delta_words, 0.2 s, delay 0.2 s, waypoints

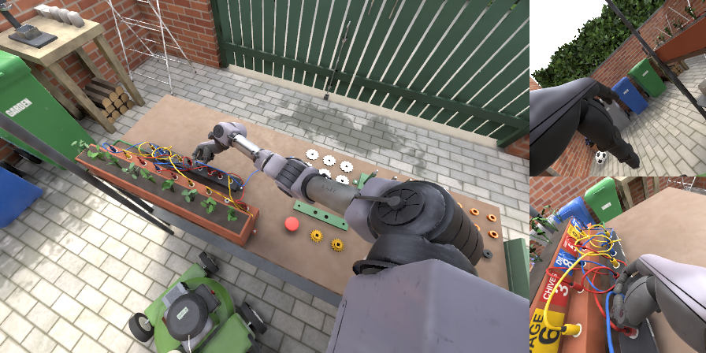R -281 722 465, -47 55 -69, -65 32 69, 0, tips 16 39 107, 21 53 110, 5 45 65, -12 43 58, -28 40 52. L -375 644 -237, -50 83 24, 66 54 -52, 96, tips 15 12 123, 26 -105 124, 5 -106 125, -16 -106 122, -40 -102 103. Base. Head -63 60. Camera 782, 0 87 50, 100 0 0

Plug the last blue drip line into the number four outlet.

R right 4 down 3 near 1t501509497i499490494m500500499r500500498l500501499 L up 1 tipright 1 B501500500 E500500
